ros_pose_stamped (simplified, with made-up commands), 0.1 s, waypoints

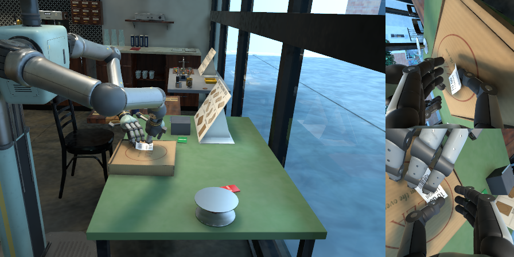R 497 78 900, -10 62 -78, 46 72 51, 19, tips 0 -19 145, 23 18 147, 0 18 147, -23 18 147. L 424 65 882, 42 -74 -53, -25 47 -85, 27, tips 0 25 145, 23 -20 146, 0 -20 147, -23 -20 147. Base. Camera 564 -1242 1459, 8 93 -36, 100 -7 4
right_pose: {position: {x: 0.4969, y: 0.0784, z: 0.8997}, orientation: {x: -0.209, y: -0.920, z: -0.307, w: 0.126}}
right_gripper: {position: 0.0191}
right_thumb: {thumb_x: 0.0000, thumb_y: -0.0190, thumb_z: 0.1450}
right_index: {index_x: 0.0230, index_y: 0.0182, index_z: 0.1468}
right_middle: {middle_x: 0.0000, middle_y: 0.0178, middle_z: 0.1466}
right_ring: {ring_x: -0.0230, ring_y: 0.0178, ring_z: 0.1468}
left_pose: {position: {x: 0.4237, y: 0.0646, z: 0.8821}, orientation: {x: -0.220, y: 0.848, z: -0.466, w: 0.126}}
left_gripper: {position: 0.0273}
left_thumb: {thumb_x: 0.0000, thumb_y: 0.0251, thumb_z: 0.1453}
left_index: {index_x: 0.0230, index_y: -0.0195, index_z: 0.1463}
left_middle: {middle_x: 0.0000, middle_y: -0.0200, middle_z: 0.1467}
left_ring: {ring_x: -0.0230, ring_y: -0.0199, ring_z: 0.1467}
base: {forward: 0.0000, left: 0.0000, turn_left: 0.000}

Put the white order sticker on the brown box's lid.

right_pose: {position: {x: 0.4970, y: 0.0781, z: 0.9001}, orientation: {x: -0.208, y: -0.919, z: -0.309, w: 0.128}}
right_gripper: {position: 0.0195}
right_thumb: {thumb_x: 0.0000, thumb_y: -0.0198, thumb_z: 0.1446}
right_index: {index_x: 0.0230, index_y: 0.0187, index_z: 0.1465}
right_middle: {middle_x: 0.0000, middle_y: 0.0185, middle_z: 0.1466}
right_ring: {ring_x: -0.0230, ring_y: 0.0183, ring_z: 0.1465}
left_pose: {position: {x: 0.4238, y: 0.0652, z: 0.8833}, orientation: {x: -0.220, y: 0.847, z: -0.467, w: 0.126}}
left_thumb: {thumb_x: 0.0000, thumb_y: 0.0246, thumb_z: 0.1456}
left_index: {index_x: 0.0230, index_y: -0.0194, index_z: 0.1463}
left_middle: {middle_x: 0.0000, middle_y: -0.0201, middle_z: 0.1467}
left_ring: {ring_x: -0.0230, ring_y: -0.0198, ring_z: 0.1460}
base: {forward: 0.0006, left: -0.0001, turn_left: 0.000}
